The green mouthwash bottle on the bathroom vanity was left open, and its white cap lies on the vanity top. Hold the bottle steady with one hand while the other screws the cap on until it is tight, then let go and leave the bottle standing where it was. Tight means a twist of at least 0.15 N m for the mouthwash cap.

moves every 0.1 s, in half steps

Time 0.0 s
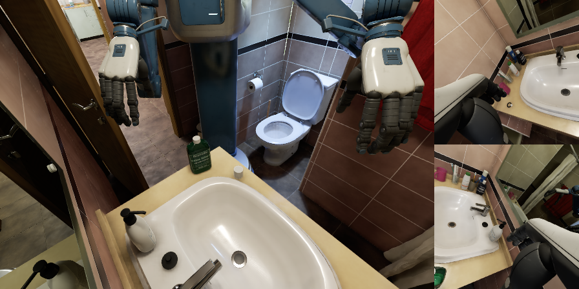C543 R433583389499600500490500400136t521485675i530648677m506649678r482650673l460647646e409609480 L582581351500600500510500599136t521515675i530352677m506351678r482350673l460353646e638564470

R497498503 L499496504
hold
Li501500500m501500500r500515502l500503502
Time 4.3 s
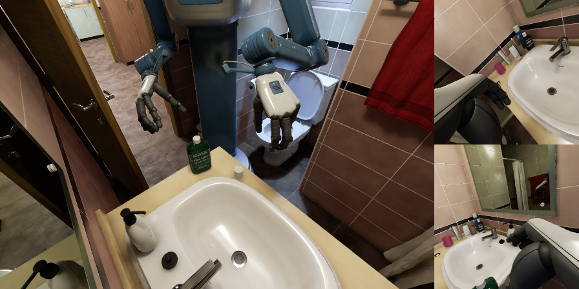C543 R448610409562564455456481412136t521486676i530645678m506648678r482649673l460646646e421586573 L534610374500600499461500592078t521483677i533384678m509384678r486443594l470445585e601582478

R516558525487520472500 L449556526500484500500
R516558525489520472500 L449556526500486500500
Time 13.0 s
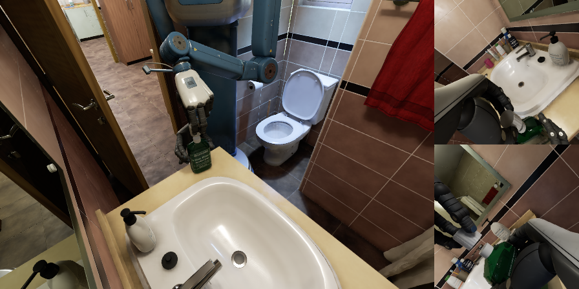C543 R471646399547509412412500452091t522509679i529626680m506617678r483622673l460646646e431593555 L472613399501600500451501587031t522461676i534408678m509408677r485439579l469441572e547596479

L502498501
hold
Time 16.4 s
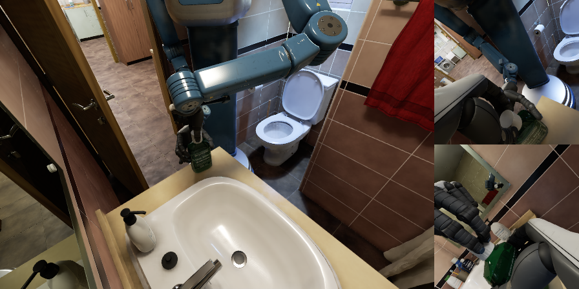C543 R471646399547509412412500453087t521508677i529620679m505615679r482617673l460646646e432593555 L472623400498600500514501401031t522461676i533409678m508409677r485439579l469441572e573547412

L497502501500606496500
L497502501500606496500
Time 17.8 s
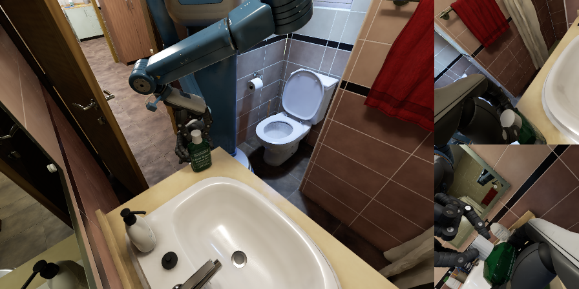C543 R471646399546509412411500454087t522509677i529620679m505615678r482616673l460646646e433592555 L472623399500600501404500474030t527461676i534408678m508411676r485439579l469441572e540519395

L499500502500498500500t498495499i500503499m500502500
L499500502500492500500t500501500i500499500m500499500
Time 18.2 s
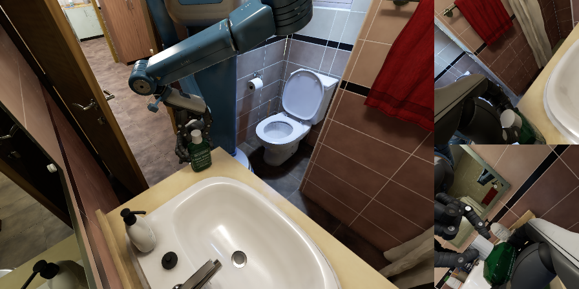C543 R471646399547509412412500453087t522509677i529620679m505615678r482616673l460646646e432592555 L472623399500600501405500469034t527463677i534406678m508409677r485439579l469441572e541519396

Rt496521499m501485496r501497499 Li500499500m500499500
L499498502t500503500i500497500m500497500
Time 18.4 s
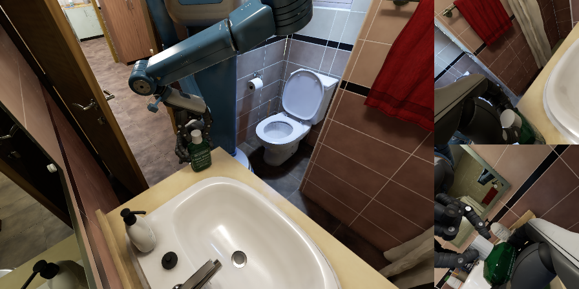C543 R471646399547509412412500453087t522509677i529620679m505615678r482616673l460646646e432592555 L472623399500600501405500470035t527463677i534406678m508408677r485439579l469441572e540519396

Rt497519500m501486497 Lt498507500i499492500m500490500r500502503l501502503
Rt499508500m500494499r500499500 Lt496510500i500490500m501485501r500501505l500502504
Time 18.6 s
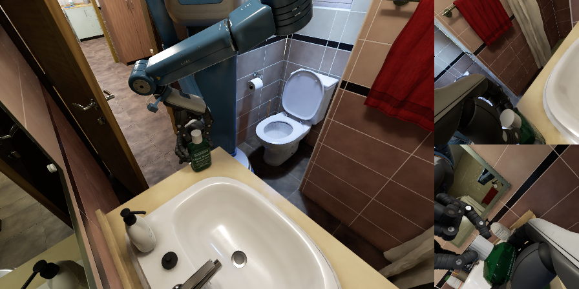C543 R471646399547509412412500453087t522508677i529620679m506615678r483616672l460646646e432592555 L472623399500600501405500470044t526468677i533401678m508403677r485440581l469442573e540519396

Rt501500500m500500501r499500501 Lt496511500i500489500m501485501r501505507l501503509
Rt501500500i500501500m500501501r499501501 Lt496508500i500492500r501502508l500501506
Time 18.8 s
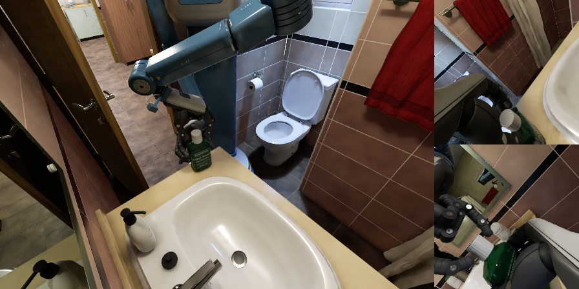C543 R471646399547509412412500452090t523506677i529620679m505616678r482617673l460646646e431592555 L472623399500600501405500470060t523474677i534394678m509393678r486443585l469444578e540519396

Rt500501500m500501500r500501500 Lt498504500r500500506l501501503
Rt499501500i500502500m500501500r500502500 Lr500499505l501500502
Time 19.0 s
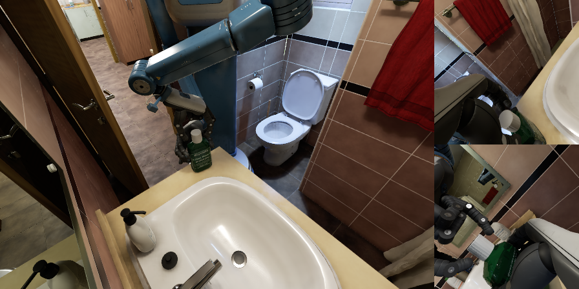C543 R471646399547509412412500452091t523506677i529620679m505617679r482617673l460646646e431593555 L472623399500600501405500470064t522477677i533391678m509391678r486442590l469444580e540519396

Rt499500500i500503500m500502499r500503500 Lt499500500r500500503l501500502
Rt500495500i500507500m500507500r500507500 Lr500500503
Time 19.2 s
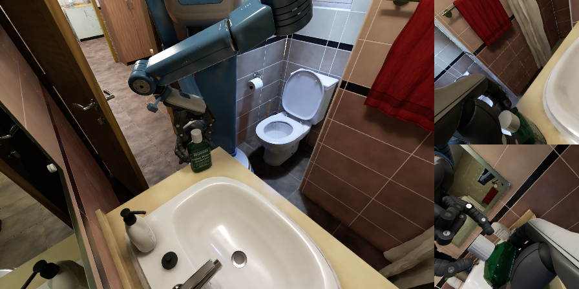C543 R471646399547509412412500452094t522505677i529622680m505618678r482619673l460646646e431593555 L472623399500600501405500470065t522477677i533391678m509391678r486443592l469444582e540519396

Rt500490500i500513500m500513500r500513500 Lr500500502l500500503
Rt500488500i501515499m500517500r500517500l500501500 Lr500500502
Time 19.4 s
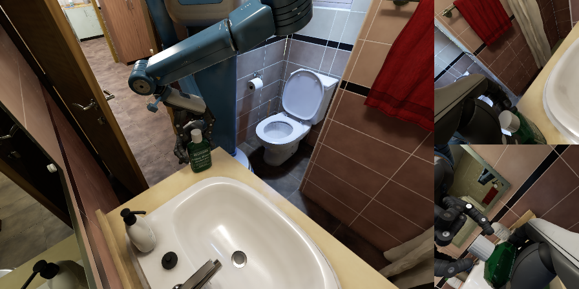C543 R471646399547508412412500452109t522498677i529631680m505627679r482628673l460646646e431593555 L472623399500600501405500470065t521477677i533391678m509391678r486442593l469444583e540519396

Rt499494500
Rt499500500 Ll501500501
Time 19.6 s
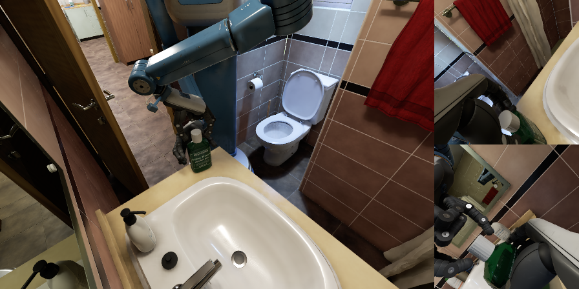C543 R471646399547508412412500452121t521494677i530638679m505635678r482637673l460646646e431593555 L472623399500600501405500470065t521477677i533391678m509391678r486443594l469444584e540519396

Rt500503500i500500499
hold
Ri500498500
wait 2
R496496511 L501488503498494499500
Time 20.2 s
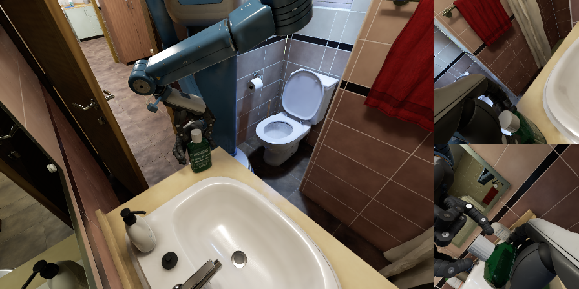C543 R471646399547508412412500452118t522497677i530636678m505636678r482637673l461646647e431593555 L472623399500600501405500470065t521477677i533391678m509391678r486443594l470444584e540519396

R488494525 L501474503498486499500
R476492546 L499456502500476500500
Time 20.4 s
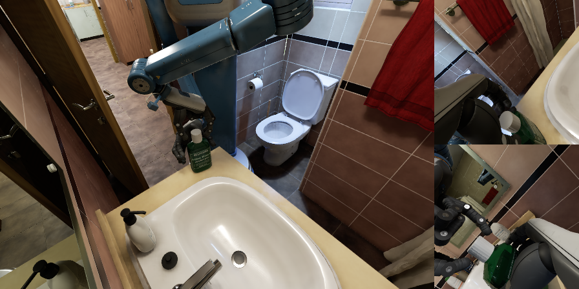C543 R470645401547509412412500452118t522497677i530636678m505636678r482637673l461646647e430592557 L472621399500600500406500466065t521477677i533391678m509391678r486443594l470444584e541519395

R467490562 L501440503502468501500e521478491
R466486566 L502434501500466500500
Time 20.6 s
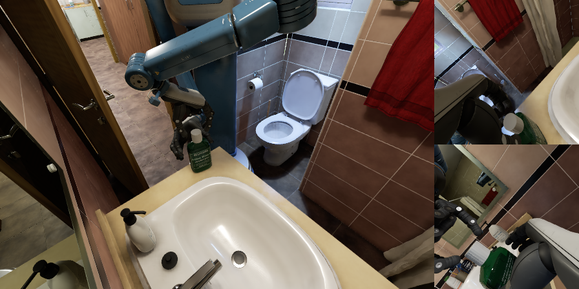C543 R467644407547509412412500452118t522497677i530636678m505636678r482637673l461646647e427590563 L472615399500600500410500456065t521477677i533391678m509391678r486443594l470444584e543517395

R470486561 L500438500500468500500
R476490546 L501454503502476501500
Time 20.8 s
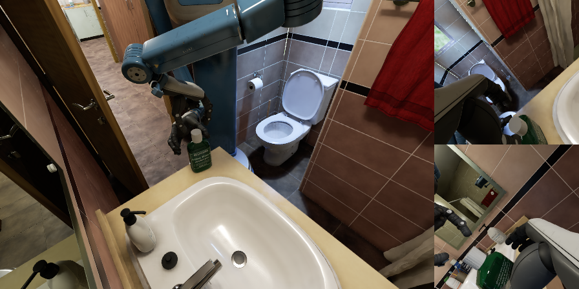C543 R463643413547509412412500452118t522497677i530636678m505636678r482637673l461646647e424588568 L472609399500600500416500446065t521477677i533391678m509391678r486443594l470444584e546515394

R483494532 L502468501502482501500
R492496516l500501500 L502482501
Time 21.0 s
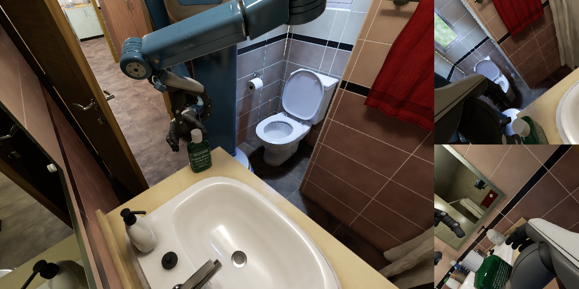C543 R461642417547509412412500452118t522497677i530636678m505636678r482637673l461646647e422587571 L472605400500600500420500440065t521477677i533391678m509391678r486443594l470444584e548514394

R499498508 L500492500500496500500
Rl500499500
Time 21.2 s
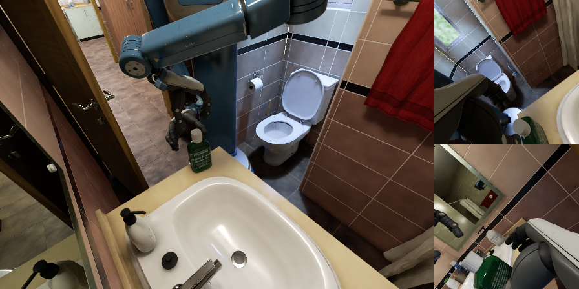C543 R461642418547509412412500452118t522497677i530636678m505636678r482637673l460646646e421586572 L472605399500600500421500439065t521477677i533391678m509391678r486443594l470444584e548514393

Rl500499501
Rl500498501
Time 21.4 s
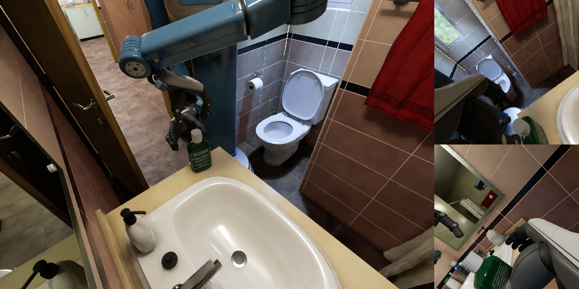C543 R461642418547508412412500452118t522497677i530636678m505636678r482637673l460645647e421586572 L472605399500600500421500439065t521477677i533391678m509391678r486443594l470444584e548514393

Rl500497502
Rl500498501
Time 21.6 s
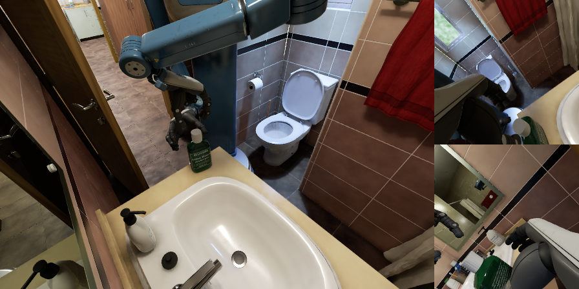C543 R461642418547508412412500452118t522497677i530636678m505636678r482637673l460643648e421586572 L472605399500600500421500439065t521477677i533391678m509391678r486443594l470444584e548514393

R503498503l500498501 L503498503
hold
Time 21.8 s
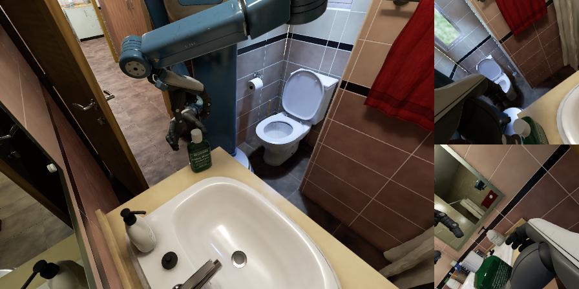C543 R461642418548508412412500452118t522497677i530636678m505636678r482637673l461642648e421586572 L472605399500600500421500439065t521477677i533391678m509391678r486443594l470444584e548514393

Rl500499501
Rl500498501
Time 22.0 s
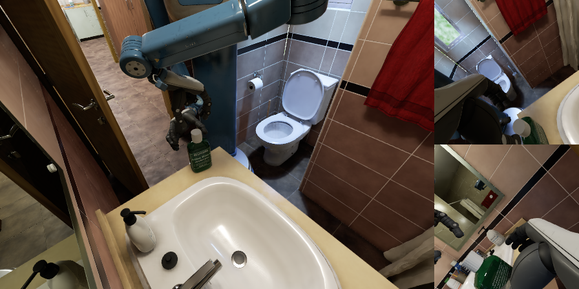C543 R461642418547508412412500452118t522497677i530636678m505636678r482637673l460642649e421586572 L472605399500600500421500439065t521477677i533391678m509391678r486443594l470444584e548514393

hold
Rl500498501
